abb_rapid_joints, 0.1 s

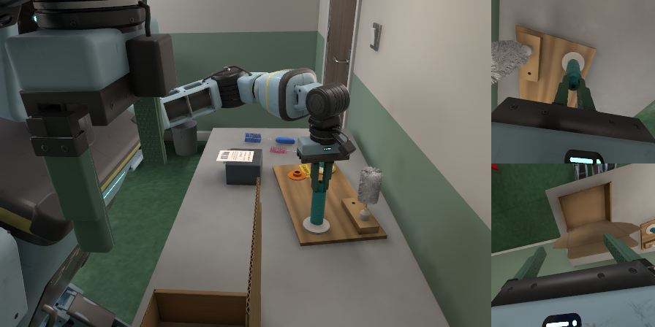R joints 19 139 56 98 -34 107 -132, 353 -249 433, 0 0 -100, 0 100 0, 110. L joints 134 40 -94 87 99 -94 149, 577 245 139, 0 0 -100, -98 -22 0, 16. Torso joints 335. Base. Camera 470 -476 576, -9 88 -47, 100 9 -2
T_ROB_R: MoveAbsJ [19.4,139.0,56.1,98.1,-34.3,107.5,-131.6], vmax, fine, tool0;
T_ROB_R: g_MoveTo 110.0;
T_ROB_L: MoveAbsJ [133.9,40.4,-94.4,86.6,99.0,-93.9,148.8], vmax, fine, tool0;
T_ROB_L: g_MoveTo 16.1;
Set_torso [335.4];
Set_base [0.0,0.0,0.0];

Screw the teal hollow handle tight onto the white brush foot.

T_ROB_R: MoveAbsJ [19.3,139.1,56.1,97.9,-34.4,107.5,-131.7], vmax, fine, tool0;
T_ROB_L: MoveAbsJ [133.0,40.5,-94.0,86.6,98.4,-93.8,142.1], vmax, fine, tool0;
T_ROB_L: g_MoveTo 0.0;
Set_base [-0.1,0.2,0.0];
